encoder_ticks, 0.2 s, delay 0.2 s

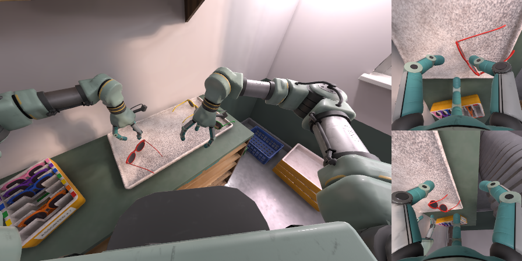R joints 86 32 -84 108 -110 92 62, 442 -42 167, -10 33 -94, -96 20 17, 96, tips 0 -56 147, 48 28 147, -48 28 147. L joints 93 44 -100 98 -119 98 -98, 517 246 126, 0 0 -100, -52 -86 0, 55, tips 0 35 147, 31 -18 146, -31 -18 146. Torso joints 427. Base. Camera 105 -7 599, 65 -7 -76, -10 -99 0
3025,2408,1089,3282,800,3095,2749,96,0,-56,147,48,28,147,-48,28,147,3111,2548,909,3161,695,3168,938,55,0,35,147,31,-18,146,-31,-18,146,427,0,0,2048

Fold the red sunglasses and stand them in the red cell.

3025,2407,1089,3282,800,3095,2749,96,0,-56,147,48,28,147,-48,28,147,3101,2554,910,3180,688,3161,961,34,0,23,147,21,-12,146,-21,-12,146,427,0,0,2048
